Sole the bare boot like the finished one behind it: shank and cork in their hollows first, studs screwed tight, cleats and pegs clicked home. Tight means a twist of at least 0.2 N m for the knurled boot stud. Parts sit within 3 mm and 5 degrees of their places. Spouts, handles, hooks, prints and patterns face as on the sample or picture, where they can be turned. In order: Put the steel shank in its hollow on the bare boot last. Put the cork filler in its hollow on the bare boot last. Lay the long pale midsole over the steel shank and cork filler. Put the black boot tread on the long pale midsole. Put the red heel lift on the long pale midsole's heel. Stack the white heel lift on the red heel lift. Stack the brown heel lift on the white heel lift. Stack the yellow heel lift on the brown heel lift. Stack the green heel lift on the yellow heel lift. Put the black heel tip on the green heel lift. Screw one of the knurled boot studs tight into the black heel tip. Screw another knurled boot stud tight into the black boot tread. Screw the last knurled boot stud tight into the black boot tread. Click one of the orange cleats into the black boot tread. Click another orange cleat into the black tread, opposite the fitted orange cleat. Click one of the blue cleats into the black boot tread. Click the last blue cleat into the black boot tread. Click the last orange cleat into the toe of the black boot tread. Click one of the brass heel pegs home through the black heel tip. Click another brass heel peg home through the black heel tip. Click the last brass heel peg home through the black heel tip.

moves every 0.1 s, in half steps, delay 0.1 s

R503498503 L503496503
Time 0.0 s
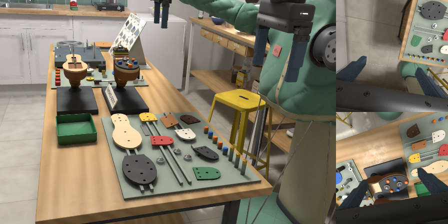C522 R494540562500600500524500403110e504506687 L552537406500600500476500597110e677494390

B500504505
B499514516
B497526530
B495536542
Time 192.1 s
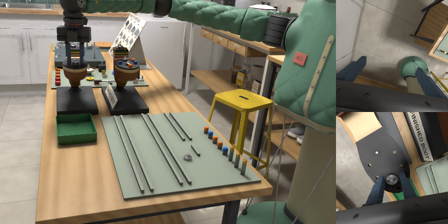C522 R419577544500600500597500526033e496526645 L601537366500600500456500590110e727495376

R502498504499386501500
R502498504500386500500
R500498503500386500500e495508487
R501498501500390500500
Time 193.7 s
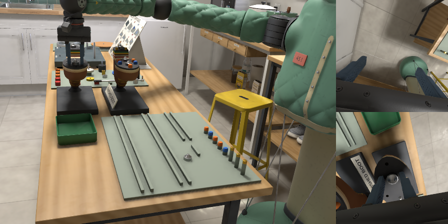C522 R419577544500600500407500463033e495530645 L601537366500600500456500590110e727495376

R501498501500388500500
R500498503500388500500
R502498504500388500500e495506487
R502498504499388499500
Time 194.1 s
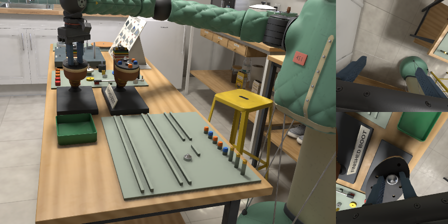C522 R419577544500600500463500407033e495531646 L601537366500600500456500590110e727495376

R501496501500388500500
R501498501500398500500
R501498501500414500480e494502483
R502498504500448500500
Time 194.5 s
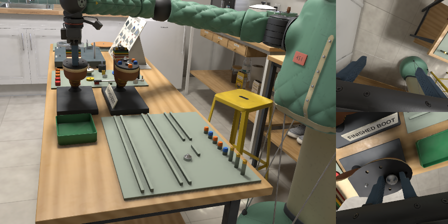C522 R419577544500600500528500404033e495532645 L601537366500600500456500590110e727495376

hold
hold
hold
hold
R500498503500534500500
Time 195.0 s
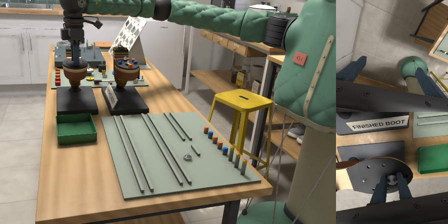C522 R419577544500600500542500409022e495531646 L601537366500600500456500590110e727495376

R500498503500570500500
R500498503500596500500
R500498503500606500500
R500498503500610500500e495496485
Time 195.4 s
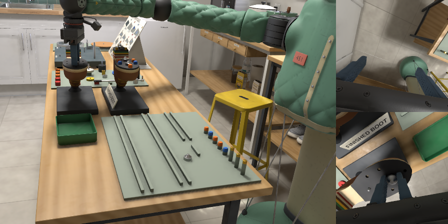C522 R419577544500600500492500400022e495531645 L601537366500600500456500590110e727495376

R502498504500612500500
R502498504500614500500
R502498504500614500500
R502498504500612500500e497498489
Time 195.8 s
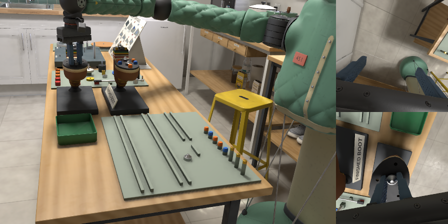C522 R419577543500600500422500437022e495530645 L601537365500600500456500590110e727495376

R502498504500612500500
R502498504500612500500
R502498504500614500500e497500489
R502498504500612500500
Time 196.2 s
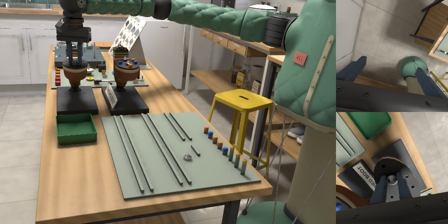C522 R419577543500600500403500524022e495529645 L601537366500600500456500590110e727495376

R503498506500612500500
R503498506500612500500e498494490
R503498506500614500500
R504498504500614500500
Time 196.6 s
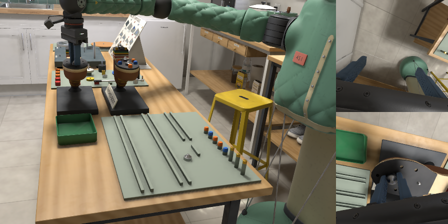C522 R419577543500600500442500582022e495528646 L600537366500600500456500590110e727495376

R504498504500610500500
R504498504500612500500
R504498504499612499500e494494483
R503498503499612499500
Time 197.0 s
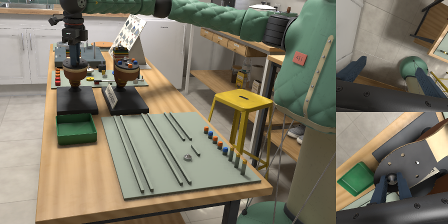C522 R419577544500600500530500595022e496527646 L600537366500600500456500590110e727495376

R503498503499610499500
R503498503500612500500
R503498503500614500500
R503498503499614499500e494496483
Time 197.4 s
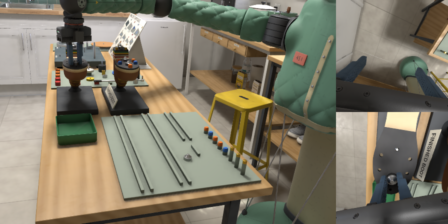C522 R419577544499600500590500544022e496526646 L601537366500600500456500590110e727495376

R503498503499610499500
R503498503499600499500
R503498503500586500511
R503498503500550500500
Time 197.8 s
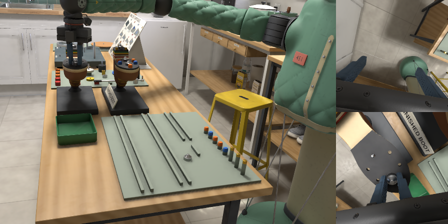C522 R419577544500600500598500480022e496525646 L601537366500600500456500590110e727495376

R501498501499520499500
hold
hold
hold
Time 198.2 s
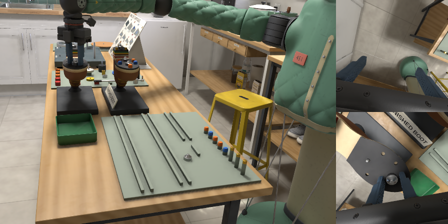C522 R419577544500600500594500465033e496525645 L601537366500600500456500590110e727495376

hold
R502496504500464500500
R502496504500428500500
R500498503500404500500e494504483
R500500503500394500500
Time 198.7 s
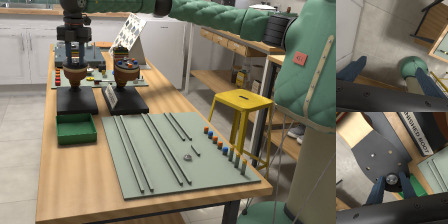C522 R419577544500600500600500499033e496526646 L601537366500600500456500590110e727495376

R503498503500390500500
R503498503499386501500
R500498503499386501500e494504486
R500498503500384500500
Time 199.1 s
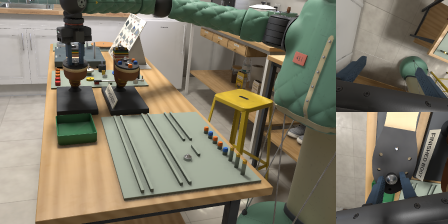C522 R419577544500600500563500578033e496527646 L601537366500600500456500590110e727495376

R501496501500386500500
R503498503500388500500
R500496503499386501500
R500498503499386501500
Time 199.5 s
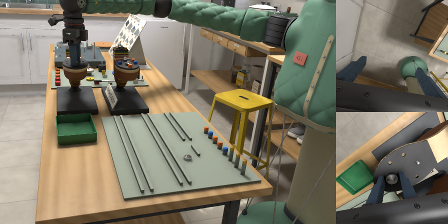C522 R419577544500600500495500600033e495528645 L601537365500600500456500590110e727495376

R502498504500388500500e497502489
R502498504500386500500
R501496501500386500500
R501498501500388500500
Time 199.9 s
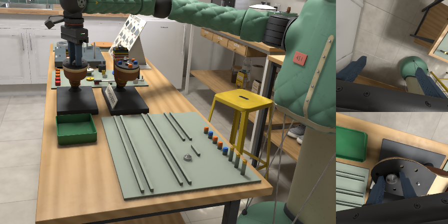C522 R419577544500600500424500565033e495528646 L601537366500600500456500590110e727495376

R500498503500386500500
R502500504500386500500e495506487
R502498504500384500500
R501496501499386501500
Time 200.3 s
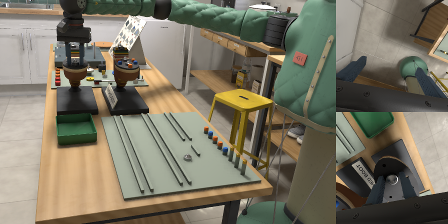C522 R419577544500600500401500488033e495530645 L600537366500600500456500590110e727495376

R501498501500384500500
R500496503500386500500e495508487
R500498503500388500500
R502498504500388500500
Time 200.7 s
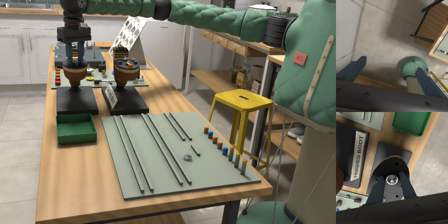C522 R419577544500600500441500419033e495531645 L601537366500600500456500590110e727495376

R503500503500396500500e495506487
R501496501500412500480
R500496503500448500500
hold
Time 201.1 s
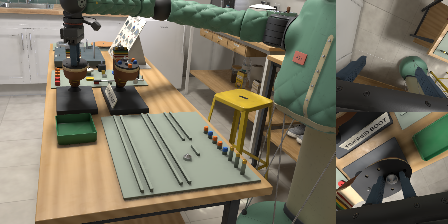C522 R419577544500600500506500400026e495531646 L601537366500600500456500590110e727495376

hold
hold
hold
R502498504499534499500
R502498504499572499500
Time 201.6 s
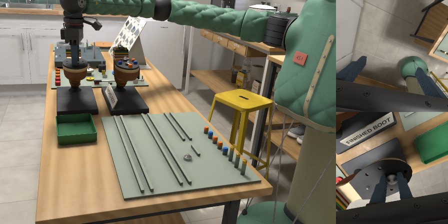C522 R419577544500600500502500400024e495531645 L601537366500600500456500590110e727495376

R502498504500598500500e497498489
R502498504500610500500
R502500504500614500500
R502500504500618500500e495496485
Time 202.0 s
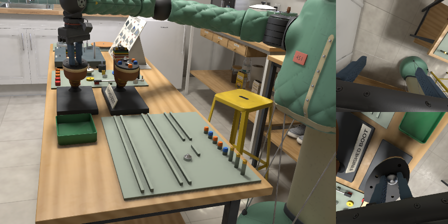C522 R419577544500600500441500419024e495531646 L601537366500600500456500590110e727495376

R502498504500618500500
R502498504500618500500
R502498504500614500500
R502498504500616500500
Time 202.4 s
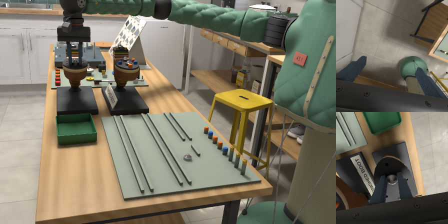C522 R419577543500600500400500499024e495530645 L601537366500600500456500590110e727495376

R502500504500618500500e497498489
R502500504500616500500
R502498504500616500500
R502498504500616500500
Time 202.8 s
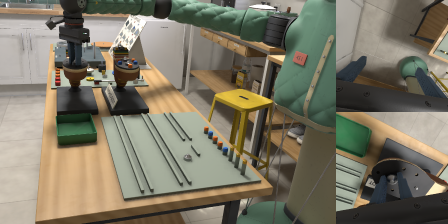C522 R419577544500600500433500574024e495529646 L601537366500600500456500590110e727495376

R502498504500614500500e495494485
R503498503499614499500
R503498503499614499500
R503498503499616499500
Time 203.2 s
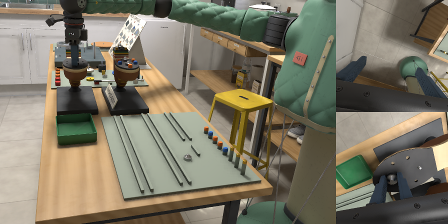C522 R419577544500600500510500599024e496528646 L601537366500600500456500590110e727495376

R502498504500614500500e494496483
R502498504500614500500
R502498504501606499500
R502498504501590499500
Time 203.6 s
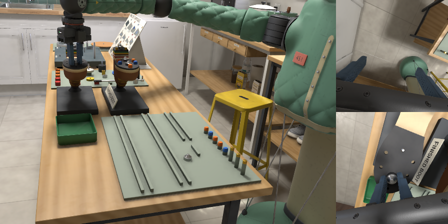C522 R419577543500600500577500564025e496527646 L601537365500600500456500590110e727495376

R502498504500558500500
R502498504
hold
hold
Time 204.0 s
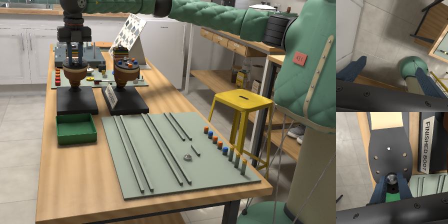C522 R419577543500600500591500542023e496527646 L601537366500600500456500590110e727495376

R502498504500518500500
R502498504500538500500e494496483
R502498504500552500500
R503498503500558500500
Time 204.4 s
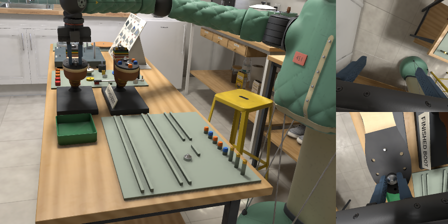C522 R419577544500600500597500525023e496526646 L601537366500600500456500590110e727495376

R503498503500562500500
R503498503501562499500
R503498503499558499500
R503498503499548499500
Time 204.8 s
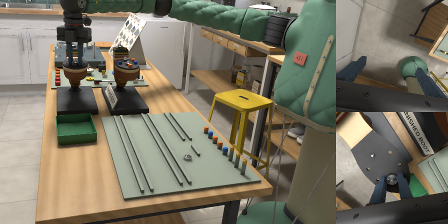C522 R419577544500600500598500479024e496525646 L600537366500600500456500590110e727495376

R502498504500530500500
hold
R501498501
hold
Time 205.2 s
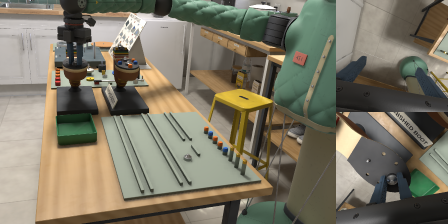C522 R419577544500600500594500466023e496525646 L601537366500600500456500590110e727495376

R501498501499500499511
hold
hold
hold
R502496504
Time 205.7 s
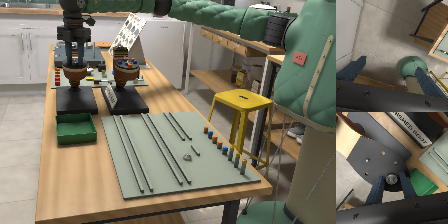C522 R419577544500600500594500466034e496526645 L601537365500600500456500590110e727495376

R502486504e497492486
R503470503500498500500
R511450494500486500500
R524440484500470500500
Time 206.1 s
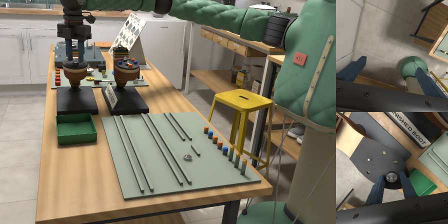C522 R420572543501600500595499470034e496523645 L601537366500600500456500590110e727495376

R552450459499448501500
R580474438499434501500
R597500426500426500500
R595516428500428500500e486508462
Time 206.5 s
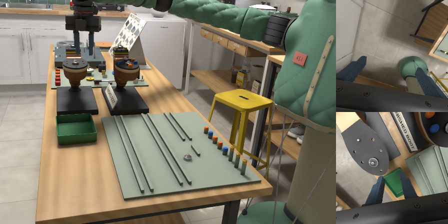C522 R435566531500600500599500513034e496521643 L601537365500600500456500590110e727495376

R592530428500428500500e486508459
R595542428500428500500
R591546432500430500500
R588548432499430499500
